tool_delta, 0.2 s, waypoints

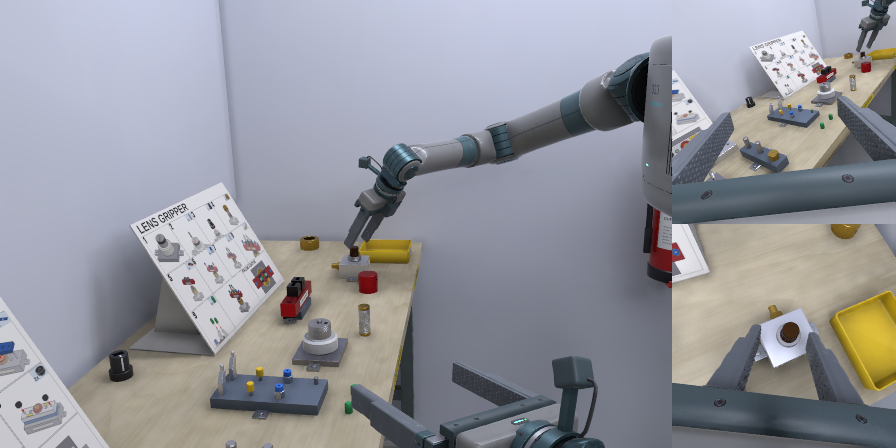R 36 448 1521, -41 82 40, 68 -1 73, 56. L 71 352 608, -51 7 86, 86 11 50, 128. Base. Camera 551, -1 26 97, 100 5 0

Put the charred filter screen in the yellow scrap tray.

R514509506500525501500 L500500500
